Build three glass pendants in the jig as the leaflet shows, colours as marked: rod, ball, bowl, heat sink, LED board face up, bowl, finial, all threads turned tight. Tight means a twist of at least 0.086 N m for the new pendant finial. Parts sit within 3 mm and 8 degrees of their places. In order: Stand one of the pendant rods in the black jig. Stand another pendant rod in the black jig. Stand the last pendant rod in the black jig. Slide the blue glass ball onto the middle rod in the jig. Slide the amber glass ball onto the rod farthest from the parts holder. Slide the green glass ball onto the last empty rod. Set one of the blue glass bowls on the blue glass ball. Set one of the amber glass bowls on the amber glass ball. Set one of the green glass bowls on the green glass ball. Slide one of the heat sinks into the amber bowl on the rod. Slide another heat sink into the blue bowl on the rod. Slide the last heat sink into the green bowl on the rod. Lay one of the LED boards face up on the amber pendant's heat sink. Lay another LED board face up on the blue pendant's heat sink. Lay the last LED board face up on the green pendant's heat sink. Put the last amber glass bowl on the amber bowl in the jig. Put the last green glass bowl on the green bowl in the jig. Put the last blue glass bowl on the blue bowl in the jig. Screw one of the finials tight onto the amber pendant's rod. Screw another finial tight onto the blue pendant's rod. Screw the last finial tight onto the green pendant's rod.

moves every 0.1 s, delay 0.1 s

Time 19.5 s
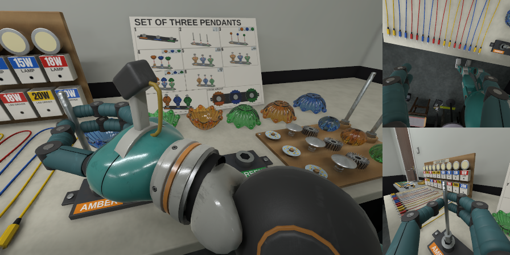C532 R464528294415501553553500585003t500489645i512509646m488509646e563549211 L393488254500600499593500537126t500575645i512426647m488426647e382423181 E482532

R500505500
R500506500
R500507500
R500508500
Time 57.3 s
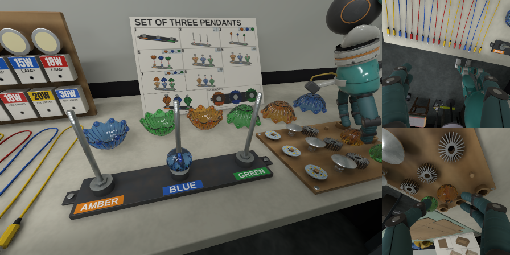C532 R592548325539591483541500591056t500463646i512536647m488536647e615457290 L393488254500600499593500537126t500575645i512426647m488426647e382423181 E482532

R500512500
hold
hold
hold
Rt500508500i500492500m500491500
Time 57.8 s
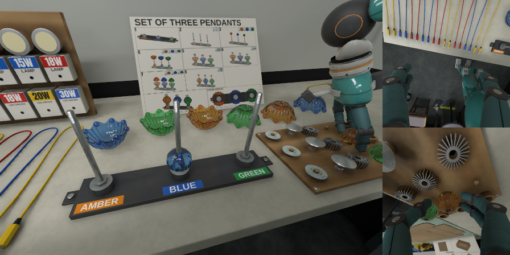C532 R592552325539591483541500591056t500463646i512536647m488536647e614460291 L393488254500600499593500537126t500575645i512426647m488426647e382423181 E482532

Rt500512500i500488500m500488500
Rt500512500i500488500m500488500
Rt500505500i500496500m500496500
Rt500502499i500499499m500498499
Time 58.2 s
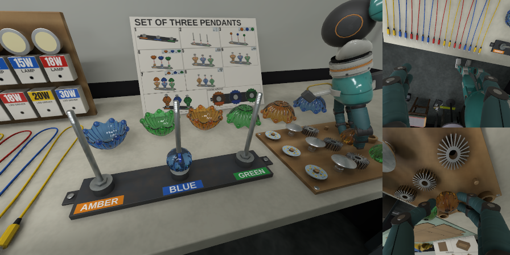C532 R592552325539591483541500591036t500473646i512527647m488526647e614460291 L393488254500600499593500537126t500575645i512426647m488426647e382423181 E482532

Rt500505498i500496498m500496498
Rt500508497i500494498m500494498
Rm500494498
Rt500510497i500492498m500492498
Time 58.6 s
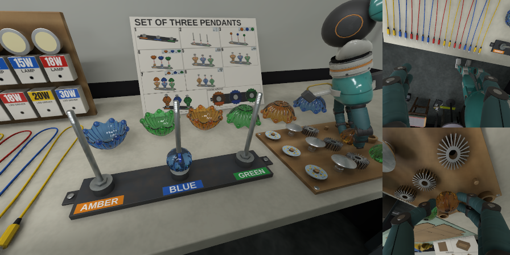C532 R592552325539591483541500591035t500474645i512526646m488526646e614460291 L393488254500600499593500537126t500575645i512426647m488426647e382423181 E482532

hold
hold
Rm500492498
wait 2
R500494500
R500484500
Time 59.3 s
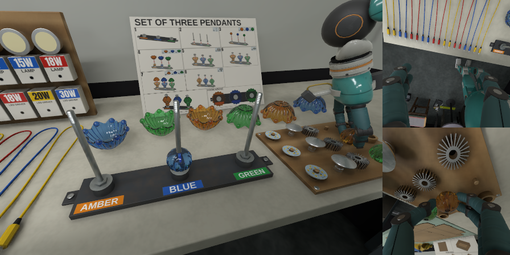C532 R592552325539591483541500591034t500474645i512526646m488525646e614460291 L393488254500600499593500537126t500575645i512426647m488426647e382423181 E482532

R499470500
R498457500
R492450499
R484450496500499500500e500480495
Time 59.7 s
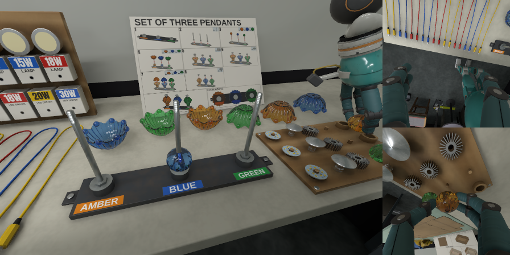C532 R591540325539591483541500591034t500474645i512526646m488525646e616455288 L393488254500600499593500537126t500575645i512426647m488426647e382423181 E482532

R472457494e493482502
R461467491499498500500
R453479489499497500500
R449487488500497500500
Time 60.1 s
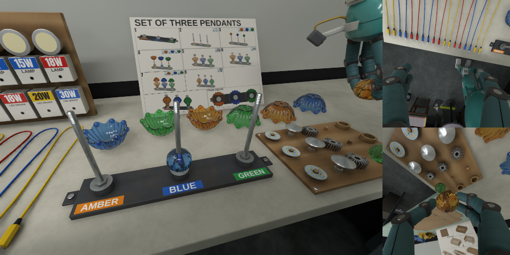C532 R580522323539591484539500592034t500474645i512526646m488525646e614448288 L393488254500600499593500537126t500575645i512426647m488426647e382423181 E482532

R447491487500497500500
R446493487500497500500
R447493487500497500500
R448493487500497500500e459498520
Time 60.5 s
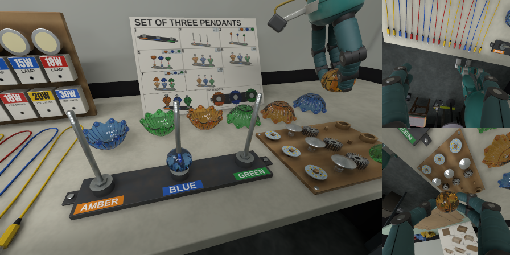C532 R557517317540591486534500594034t500474645i512526646m488525646e601448298 L393488254500600499593500537126t500575645i512426647m488426647e382423181 E482532

R448493487499497500500e456496518
R447494487499497500500
R447494487500498500500
R446493487500497501500
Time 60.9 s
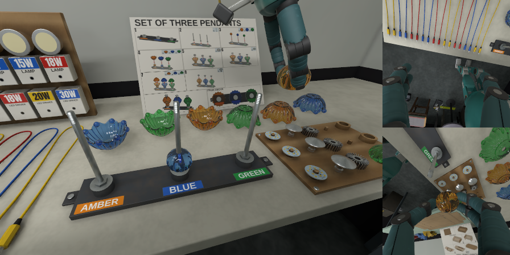C532 R535515312541590487530500595034t500474645i512526646m488525646e583448306 L393488254500600499593500537126t500575645i512426647m488426647e382423181 E482532

R446493487500497501500e449492506
R448493487500497500500e447486501
R448493487500497500500e448490497
R447493488500497501500
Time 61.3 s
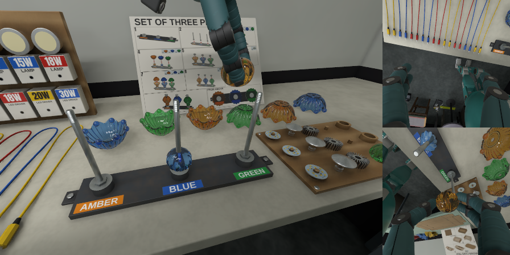C532 R511511306541590489526500597034t500474645i512526646m488525646e560444309 L393488254500600499593500537126t500575645i512426647m488426647e382423181 E482532

R447493488500497501500
R447494487500497500500e447496487
R447493487501497500500e446490481
R447493487501497501500e448495478
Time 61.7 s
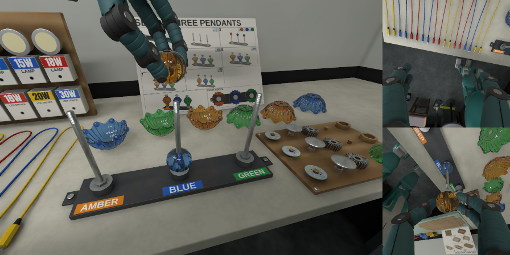C532 R488509301542590490521501598034t500474645i512526646m488525646e538444305 L393488254500600499593500537126t500575645i512426647m488426647e382423181 E482532

R449497487500497501500e450504477
R452503488500497500500
R464511492500498500500
R481516496
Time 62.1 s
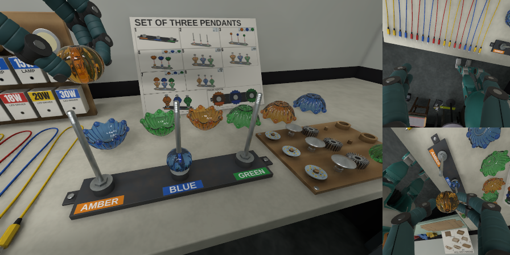C532 R466508295542590492517500599034t500474645i512526646m488525646e515445295 L393488254500600499593500537126t500575645i512426647m488426647e382423181 E482532

R494516499
hold
hold
R500500500
